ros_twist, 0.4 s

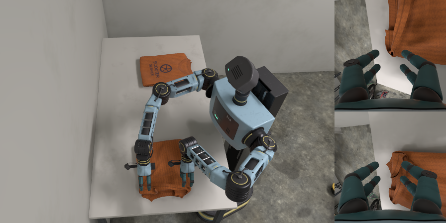R 584 59 96, 15 36 -92, -35 -85 -39, 46, tips 18 -31 131, 19 31 131, -19 31 131, -19 -31 131. L 393 133 98, 13 31 -94, -36 -87 -34, 45, tips 19 31 131, 19 -31 131, -19 -31 131, -19 31 131. Base. Camera 805 645 1492, -30 -53 -79, -89 46 3

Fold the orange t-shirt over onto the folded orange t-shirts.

right_twist: {linear: {x: -0.025, y: -0.043, z: 0.032}, angular: {x: 0.16, y: -0.06, z: -0.01}}
right_gripper: {position: 0.046}
right_thumb: {thumb_x: 0.000, thumb_y: 0.000, thumb_z: 0.000}
right_index: {index_x: 0.000, index_y: 0.000, index_z: 0.000}
right_middle: {middle_x: 0.000, middle_y: 0.000, middle_z: 0.000}
right_ring: {ring_x: 0.000, ring_y: 0.000, ring_z: 0.000}
left_twist: {linear: {x: -0.011, y: -0.046, z: 0.028}, angular: {x: 0.23, y: -0.09, z: 0.00}}
left_gripper: {position: 0.046}
left_thumb: {thumb_x: 0.000, thumb_y: 0.000, thumb_z: 0.000}
left_index: {index_x: 0.000, index_y: 0.000, index_z: 0.000}
left_middle: {middle_x: 0.000, middle_y: 0.000, middle_z: 0.000}
left_ring: {ring_x: 0.000, ring_y: 0.000, ring_z: 0.000}
cmd_vel: {linear: {x: 0.000, y: 0.000}, angular: {z: 0.000}}
